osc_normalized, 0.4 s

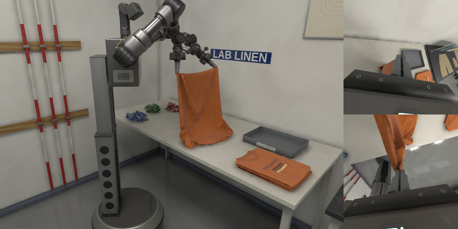R 376 32 501, -4 -17 -98, 62 -77 11, 2. L 698 287 497, 79 -3 -62, 26 -90 37, 4. Base. Camera 219 -1554 736, 7 94 -32, 100 -8 1

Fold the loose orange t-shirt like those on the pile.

[0.003, 0.006, -0.001, -0.001, 0.008, 0.000, 0.99, 0.003, 0.001, -0.004, 0.000, 0.000, 0.000, 1.00, 0.000, 0.000, 0.000]
